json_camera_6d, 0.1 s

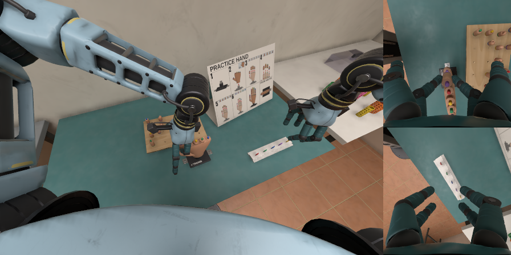R 350 10 433, 0 55 83, 14 -83 55, 45, tips 19 -31 131, 19 31 131, -19 31 131, -19 -31 131. L -52 63 432, -25 59 77, -24 -81 54, 112, tips 19 84 122, 19 -84 122, -19 -15 131, -19 16 131. Base. Camera 567, 0 -55 -83
{"right": {"position": [0.350, 0.010, 0.433], "rotation": [-0.989, -0.119, 0.082, 0.145, -0.825, 0.546], "gripper": 0.045, "thumb": [0.019, -0.031, 0.131], "index": [0.019, 0.031, 0.131], "middle": [-0.019, 0.031, 0.131], "ring": [-0.019, -0.031, 0.131]}, "left": {"position": [-0.052, 0.063, 0.432], "rotation": [-0.939, 0.045, -0.341, -0.235, -0.808, 0.540], "gripper": 0.112, "thumb": [0.019, 0.084, 0.122], "index": [0.019, -0.084, 0.122], "middle": [-0.019, -0.015, 0.131], "ring": [-0.019, 0.016, 0.131]}, "base": [0.000, 0.000, 0.000]}

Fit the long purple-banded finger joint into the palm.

{"right": {"position": [0.350, 0.010, 0.433], "rotation": [-0.989, -0.120, 0.081, 0.145, -0.825, 0.546], "gripper": 0.045, "thumb": [0.019, -0.031, 0.131], "index": [0.019, 0.032, 0.131], "middle": [-0.019, 0.032, 0.131], "ring": [-0.019, -0.031, 0.131]}, "left": {"position": [-0.052, 0.071, 0.444], "rotation": [-0.939, 0.045, -0.341, -0.235, -0.808, 0.540], "gripper": 0.112, "thumb": [0.019, 0.084, 0.122], "index": [0.019, -0.083, 0.122], "middle": [-0.019, -0.001, 0.126], "ring": [-0.019, 0.001, 0.126]}, "base": [0.000, 0.000, 0.000]}
